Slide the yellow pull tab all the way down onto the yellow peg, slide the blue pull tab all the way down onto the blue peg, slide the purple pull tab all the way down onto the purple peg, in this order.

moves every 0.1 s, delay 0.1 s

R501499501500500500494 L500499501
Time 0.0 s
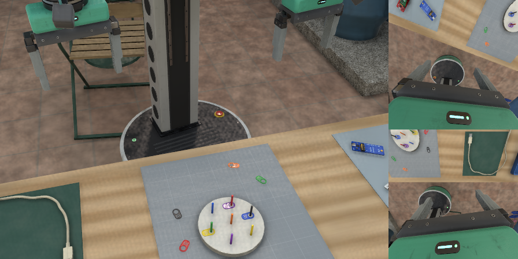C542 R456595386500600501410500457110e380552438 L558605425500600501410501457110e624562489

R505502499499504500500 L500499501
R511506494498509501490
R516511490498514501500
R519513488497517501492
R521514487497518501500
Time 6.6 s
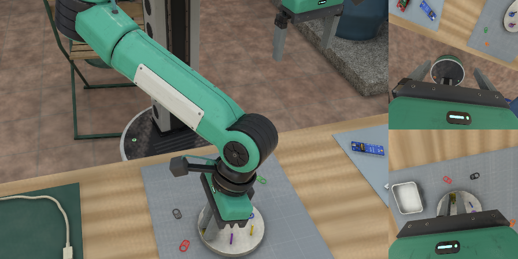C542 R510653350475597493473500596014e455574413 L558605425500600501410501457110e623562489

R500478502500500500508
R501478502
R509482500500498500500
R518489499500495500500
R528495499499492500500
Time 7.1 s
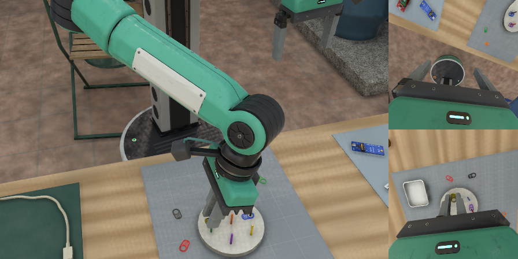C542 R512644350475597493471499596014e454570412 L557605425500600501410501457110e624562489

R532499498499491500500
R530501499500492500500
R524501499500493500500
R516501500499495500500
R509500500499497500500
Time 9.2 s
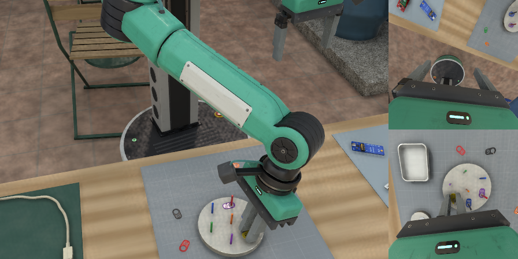C542 R528653349476597489457500590014e474577417 L558605425500600501410501457110e624562489

R500500502
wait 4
R499500502
hold
hold
R499500502500500500510
R499500502500500500508
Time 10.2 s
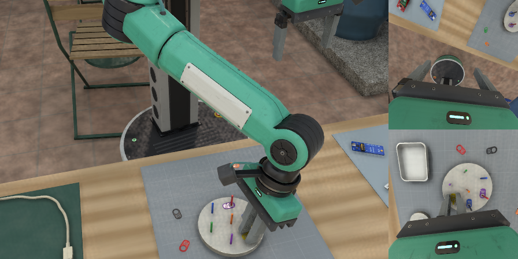C542 R528654349476597489457500590014e474577417 L558605425500600501410501457110e624562489

hold
hold
hold
hold
R499489501
R499478502
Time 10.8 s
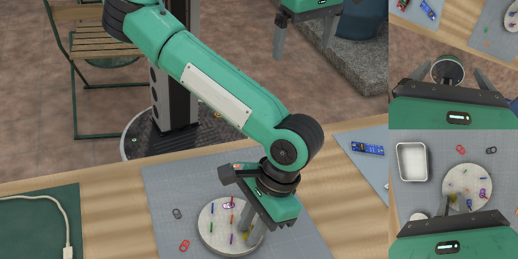C542 R528654349476597489457500590022e474577417 L558605425500600501410501457110e624562489

R499470504500501500500
R500472509500503500500
R501483519500508500500
R501495526500512500500
R501502525500511500500
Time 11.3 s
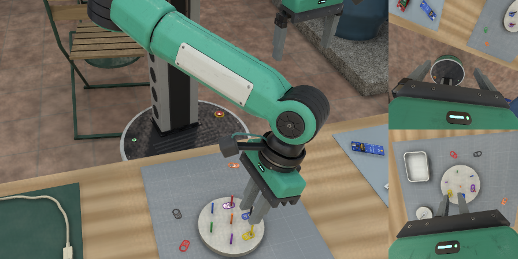C542 R528643354476597491464500593022e469570415 L558605425500600501410501457110e624562489

R501502517500508500500e500498500
R500500510e503500500
Re503502501
R500499502
hold
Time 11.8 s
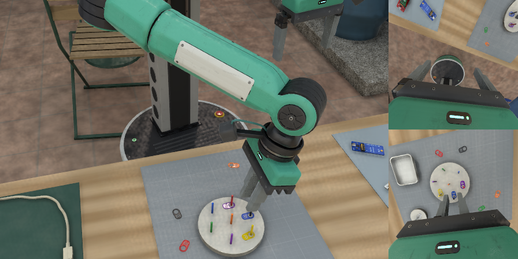C542 R528644360475596493473500596022e466569414 L558605425500600501410501457110e624562489

hold
hold
R500506501
R499513501
R499518501
R499517501
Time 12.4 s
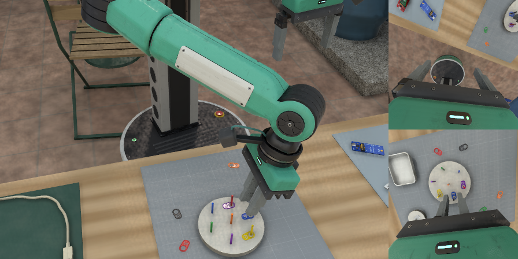C542 R528648360475597493473500596022e466571414 L558605425500600501410501457110e624562489

R500514502
R499509501
R499507501
R499505501
hold
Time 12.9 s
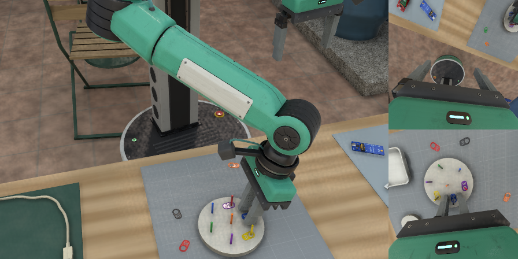C542 R528654360475596493473500596022e468575415 L558605425500600501410501457110e624562489

hold
R499502501500501500497
hold
R499502501500500500497
hold
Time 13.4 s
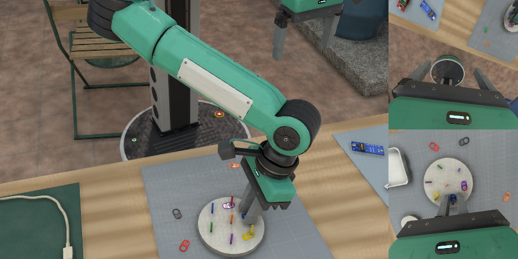C542 R528654360475597494474500596017e468575415 L558605425500600501410501457110e624562489

R499502501499500500497
hold
R499502501500500500497
hold
hold
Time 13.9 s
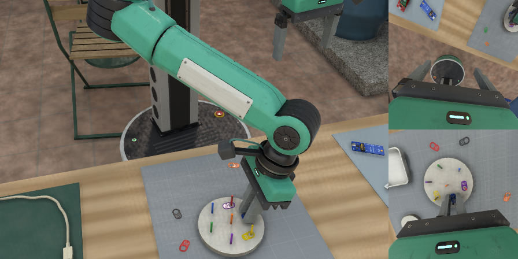C542 R528654360475597493473500596014e468575415 L558605425500600501410501457110e623562489

R499502501500500500496
R499502501500500500508
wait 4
R499499501
R499495501
R500488501
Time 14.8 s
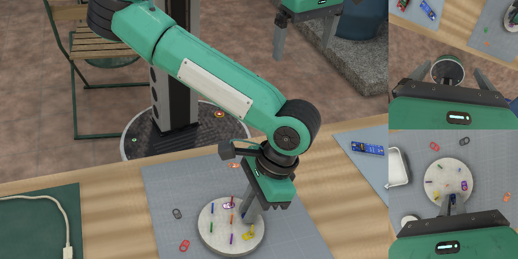C542 R528654360475597493473500596014e468575415 L558605425500600501410501457110e623562489

R500482501
R500479502
R498479502
R491482502
R482488503
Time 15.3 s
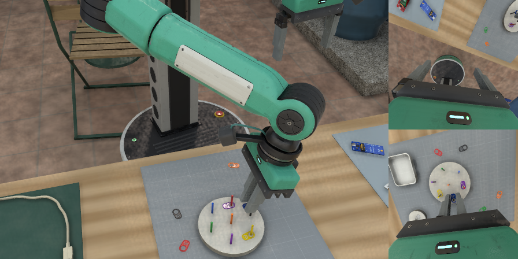C542 R528645360475596493473500596014e466571414 L558605425500600501410501457110e624562489

R472495503
R467499504
R469502504
R476502503
R484501503
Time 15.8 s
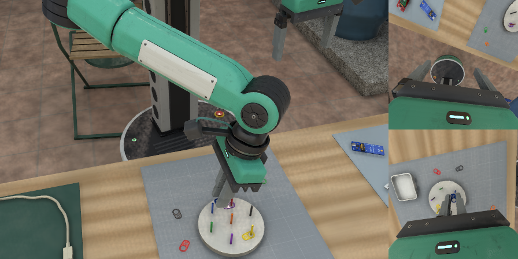C542 R514644361475597493473500596014e451568412 L557605425500600501410501457110e624562489

R490500503
R495499502
hold
hold
hold
R500501501
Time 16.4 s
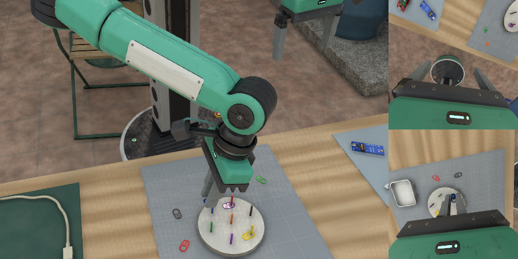C542 R510644361475597493473500596014e446568412 L558605425500600501410501457110e623562489

R500504501
R500507501
R500508501
R500510501
R500512501
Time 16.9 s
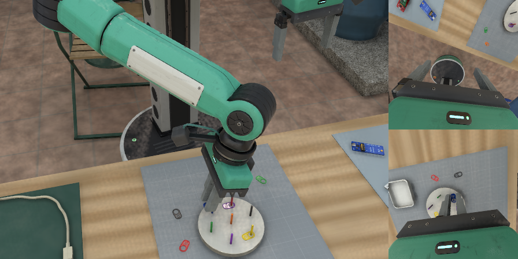C542 R510648361475596493473500596014e447569412 L558605425500600501410501457110e624562489

R500512502
R500511502
R500508501
R500504501
R500501501
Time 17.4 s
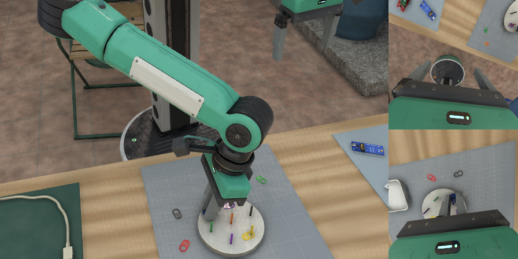C542 R510654361475597493473500596014e448572412 L558605425500600501410501457110e624562489

hold
hold
R500500501500500500510
R500500501500500500508
hold
hold
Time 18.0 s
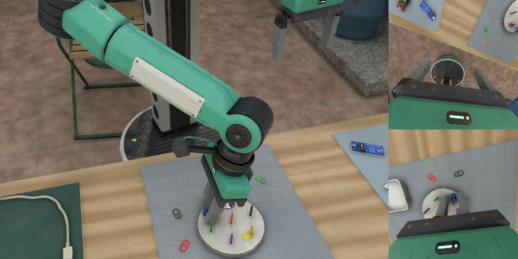C542 R510654361475597493473500596024e448573412 L558605425500600501410501457110e624562489

hold
hold
R500489501
R500479502
R503470502
R507472505e504485500
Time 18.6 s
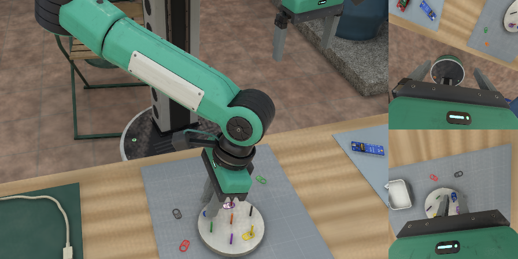C542 R510649361475597493473500596022e447571412 L558605425500600501410501457110e623562489

R516482508
R523495512
R522502511500499500500
R514502508
R506500504
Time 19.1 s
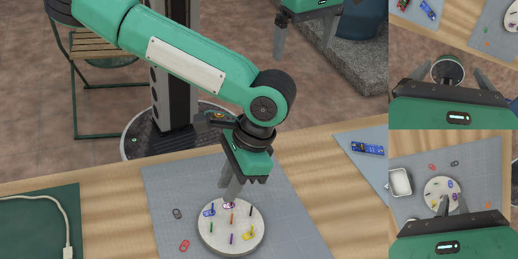C542 R519644365475596493473500596022e452567412 L558605425500600501410501457110e623562489

hold
hold
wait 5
R501499501
hold
hold
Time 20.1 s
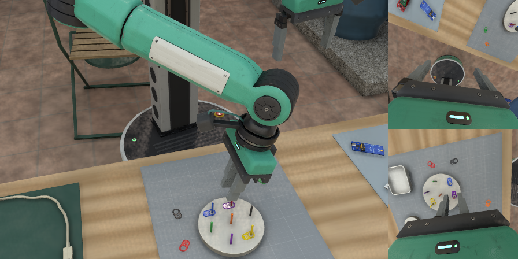C542 R520644365475597493473500596022e453567412 L558605425500600501410501457110e623562489

hold
R499506501
R499513501500501500500
R500517502
R500517502
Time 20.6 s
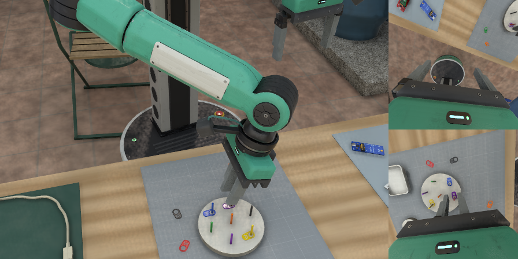C542 R520648365475597493473500596022e454569412 L558605425500600501410501457110e623562489

R500513501
R499509501
R499506501
R499505501
R499502501
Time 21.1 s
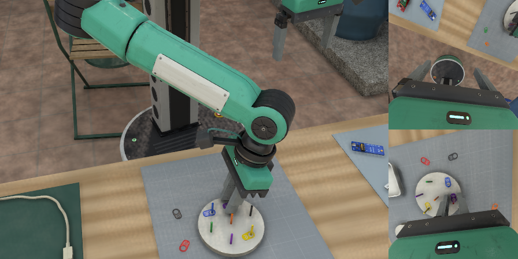C542 R520654365475597493473500596022e455572413 L558605425500600501410501457110e623562489

hold
R500501501500500500497
hold
R500501501500500500497
hold
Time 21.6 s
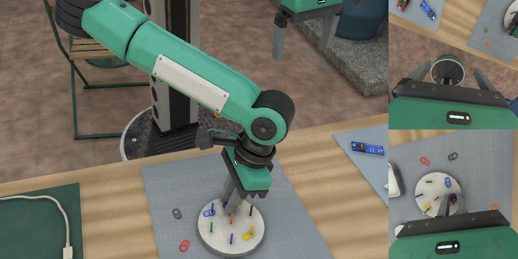C542 R520654365475597494473500596017e455573413 L558605425500600501410501457110e623562489

R499501501499500500497
hold
R499501501500500500497
hold
hold
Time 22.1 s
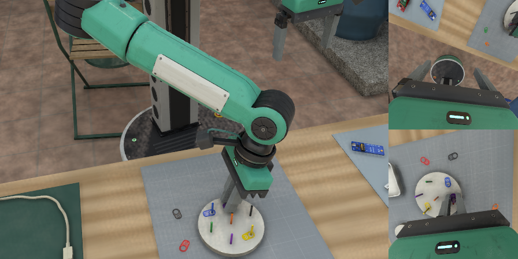C542 R520654365475597493473500596014e455573413 L558605425500600501410501457110e623562489

R499501501500500500496
R499501501500500500508
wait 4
R500498501
R500494501
R500488501
R500483501
R500479501
R500478500
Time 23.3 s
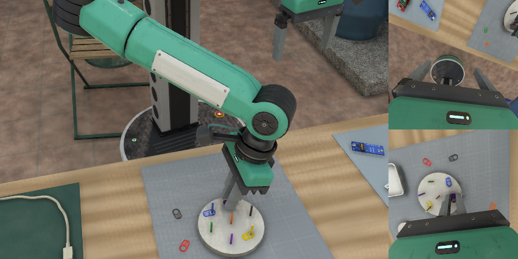C542 R520650365475597493473500596014e454571412 L558605425500600501410501457110e623562489

R499482491500496500500
R498489481500490500500
R498495471500486500500
R497499466499483500500
R497501466499484500500
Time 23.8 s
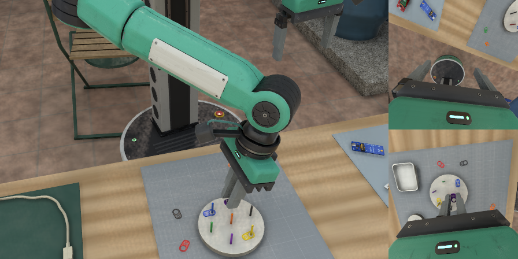C542 R519643358476597491462499593014e456568412 L558605425500600501410501457110e623562489

R497501471499486500500
R498501480499490500500
R499500488499493500500
R500499495
hold
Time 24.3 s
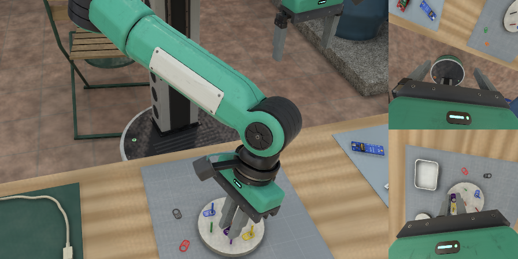C542 R519644344479597485443500582014e461570413 L558605425500600501410501457110e623562489

hold
hold
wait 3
R499501502
R500504502
R500507501
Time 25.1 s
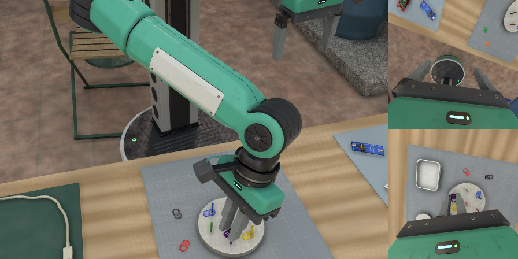C542 R519645344479597485442500582014e462570413 L558605425500600501410501457110e623562489

R500508501
R499511502
R499512502
R500512501
R500510501
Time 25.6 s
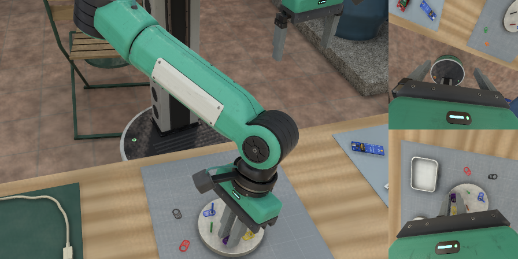C542 R518651344479597485443500582014e463573414 L558605425500600501410501457110e623562489

R500508502
R499505502
hold
hold
hold
R500499501500500500510
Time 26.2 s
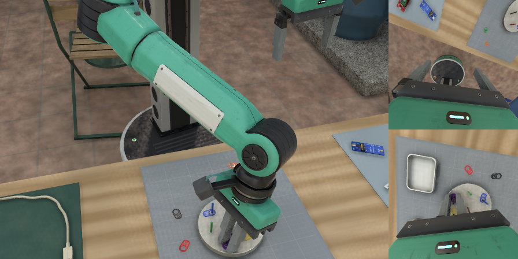C542 R519654344479597485442500582014e464576414 L558605425500600501410501457110e623562489

R500499501500500500508
hold
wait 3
R499489502
R499478502
R499469502
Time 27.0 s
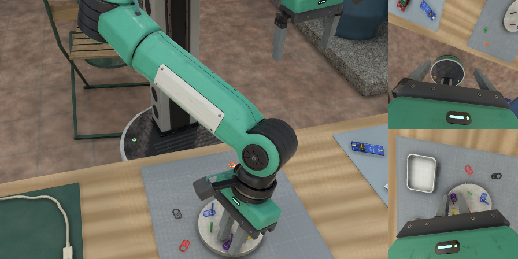C542 R519653344479597485442500582022e464575414 L558605425500600501410501457110e623562489

R500468504500500500504
R497466507
R495466512500500500508
R492465520
R489464526500500500505
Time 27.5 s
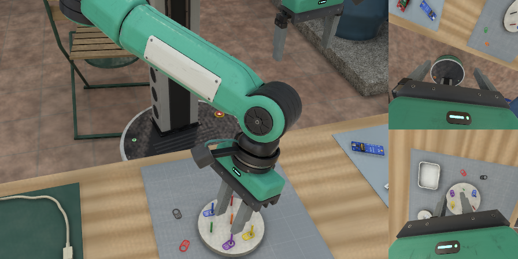C542 R518637346479597485442500582034e457566413 L558605425500600501410501457110e623562489

R489468525
R491474521
R495482515
R497488510
hold
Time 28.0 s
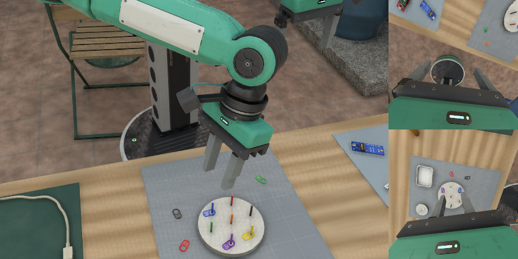C542 R513622356479596484442501582039e444556412 L558605425500600501410501457110e623562489

hold
hold
hold
hold
hold
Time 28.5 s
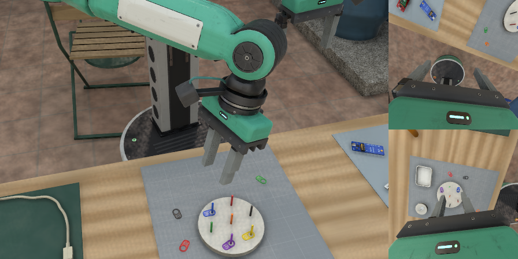C542 R513622357479597485442500582039e443556412 L558605425500600501410501457110e623562489

hold
hold
hold
hold
hold
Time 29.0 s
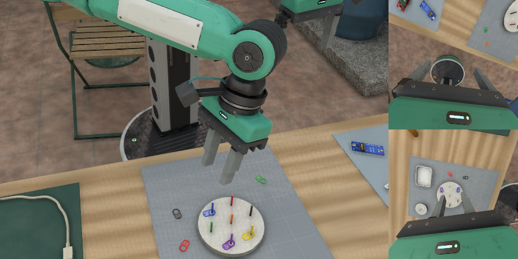C542 R512622357479597485442500582039e443556412 L558605425500600501410501457110e623562489

done
